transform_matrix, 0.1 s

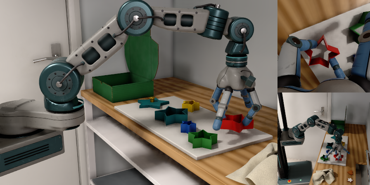R 500 -479 62, 0 0 -100, -13 99 0, 50, tips 0 -35 157, 120 0 142, 0 34 157, -120 0 142. Base. Camera -392 -979 410, 68 69 -26, 70 -71 -3
matrix: -0.991 -0.130 0.001 0.500 -0.130 0.991 -0.001 -0.479 -0.001 -0.001 -1.000 0.062; gripper: 0.050; thumb: 0.000 -0.035 0.157; index: 0.120 0.000 0.142; middle: 0.000 0.034 0.157; ring: -0.120 0.000 0.142
base: 0.000 0.000 0.000

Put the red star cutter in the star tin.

matrix: -0.996 -0.090 0.001 0.498 -0.090 0.996 -0.001 -0.469 -0.001 -0.001 -1.000 0.084; gripper: 0.035; thumb: 0.000 -0.028 0.154; index: 0.113 0.000 0.147; middle: 0.000 0.021 0.152; ring: -0.113 0.000 0.147
